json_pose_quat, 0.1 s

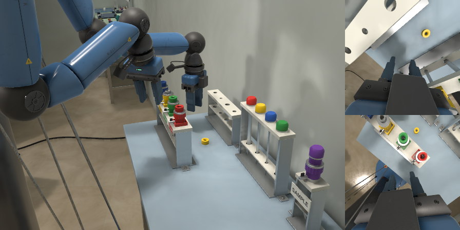R 330 -18 226, 15 19 -97, 78 -62 0, 40. L 514 161 101, 0 1 -100, -74 -68 0, 40. Base. Camera 192 -887 584, 20 88 -43, 97 -24 -4
{"right": {"position": [0.330, -0.018, 0.226], "rotation": [0.052, -0.894, -0.431, -0.108], "gripper": 0.040}, "left": {"position": [0.514, 0.161, 0.101], "rotation": [0.003, -0.915, 0.403, 0.003], "gripper": 0.040}, "base": [0.000, 0.000, 0.000]}

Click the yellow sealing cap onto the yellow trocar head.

{"right": {"position": [0.314, -0.059, 0.226], "rotation": [0.062, -0.892, -0.430, -0.125]}, "left": {"position": [0.516, 0.114, 0.079], "rotation": [0.001, -0.883, 0.470, -0.002]}}
